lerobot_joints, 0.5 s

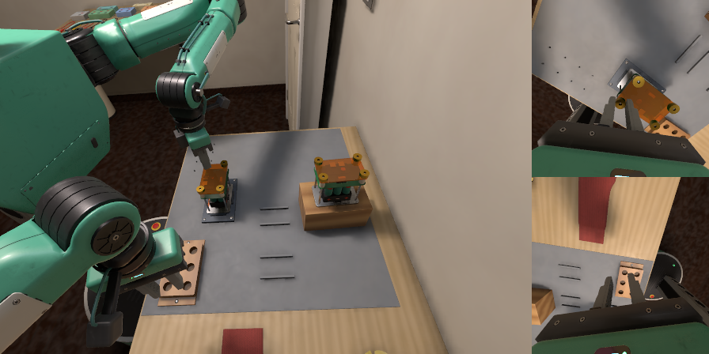R joints 100 50 -93 121 -83 90 126, 487 -199 174, 1 0 -100, -83 -56 -1, 28. L joints 101 41 -102 133 92 -81 132, 401 131 121, 0 0 -100, 65 -76 0, 19. Torso joints 574. Base. Camera 707 -286 592, -21 63 -75, 97 24 -7
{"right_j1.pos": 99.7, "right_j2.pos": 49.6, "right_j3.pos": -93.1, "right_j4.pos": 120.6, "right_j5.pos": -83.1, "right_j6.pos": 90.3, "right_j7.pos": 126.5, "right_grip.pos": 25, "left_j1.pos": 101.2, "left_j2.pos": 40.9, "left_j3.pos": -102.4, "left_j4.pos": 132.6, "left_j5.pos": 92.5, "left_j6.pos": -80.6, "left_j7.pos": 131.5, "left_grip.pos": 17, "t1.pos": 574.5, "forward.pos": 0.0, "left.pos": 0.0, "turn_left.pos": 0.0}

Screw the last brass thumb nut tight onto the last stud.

{"right_j1.pos": 99.7, "right_j2.pos": 49.6, "right_j3.pos": -93.1, "right_j4.pos": 120.6, "right_j5.pos": -83.1, "right_j6.pos": 90.2, "right_j7.pos": 126.5, "right_grip.pos": 25, "left_j1.pos": 100.6, "left_j2.pos": 41.1, "left_j3.pos": -101.8, "left_j4.pos": 132.7, "left_j5.pos": 92.1, "left_j6.pos": -81.0, "left_j7.pos": 71.4, "left_grip.pos": 0, "t1.pos": 574.9, "forward.pos": 0.0, "left.pos": 0.1, "turn_left.pos": 0.0}
